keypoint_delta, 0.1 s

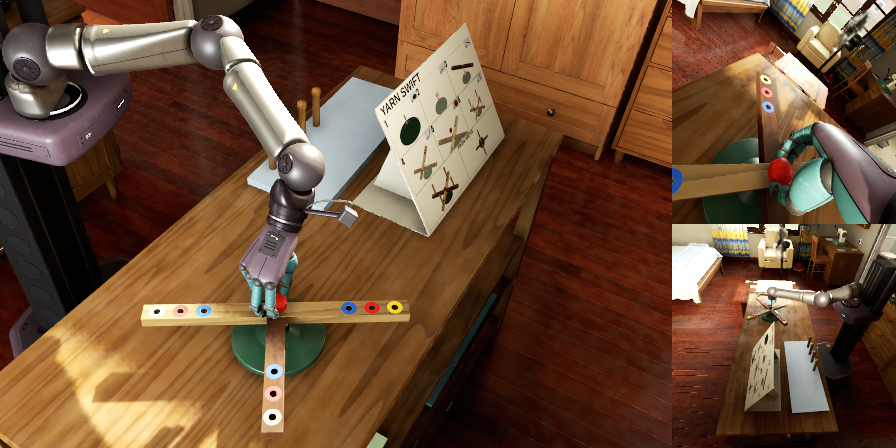R -85 874 715, 0 100 0, -48 0 -87, 28, tips 14 26 124, 24 69 125, 6 69 125, -10 43 56, -22 41 51. Camera 979, 1 69 72, 100 -2 0

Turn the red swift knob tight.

R501500500504499477496499523t503521494i498488497m500488496r500500500l500500500
